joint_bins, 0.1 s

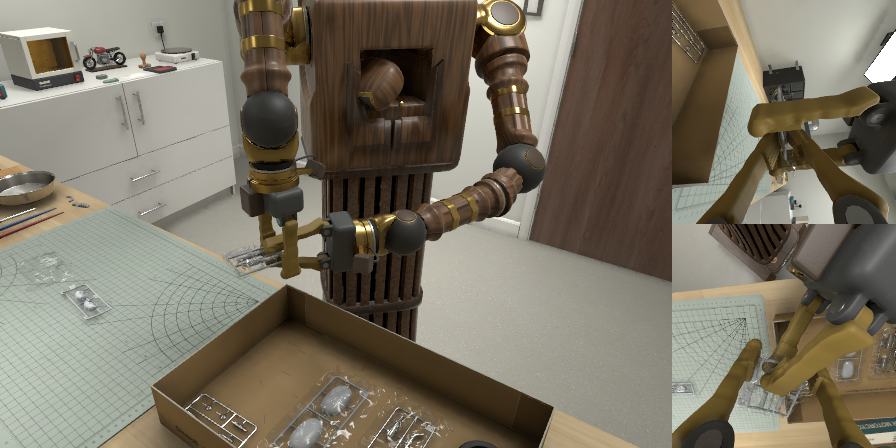R joints 137 2 -1 109 -2 -27 65, 448 -254 146, 0 0 -100, 91 41 0, 55. L joints 49 0 104 71 -35 -17 -2, 447 -263 153, 12 -99 0, 12 2 99, 5. Torso joints 489. Camera 1052 -271 538, -86 15 -49, 17 99 0

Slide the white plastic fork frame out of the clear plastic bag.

128 129 128 127 128 128 127 123 128 128 128 128 128 128 128 7 128
